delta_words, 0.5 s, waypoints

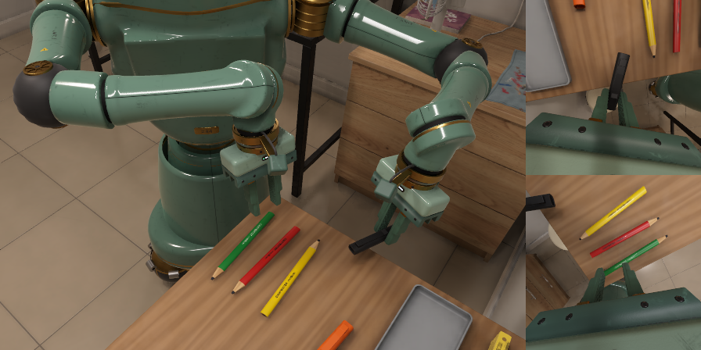R 6 561 491, 10 99 -14, -83 1 -56, 32. L 211 589 452, -16 98 -9, -47 0 88, 18. Camera 644, 0 71 70, 100 -1 0

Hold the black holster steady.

R right 26 down 18 near 6 cw 49 L right 18 down 1 away 12 cw 6 close 10
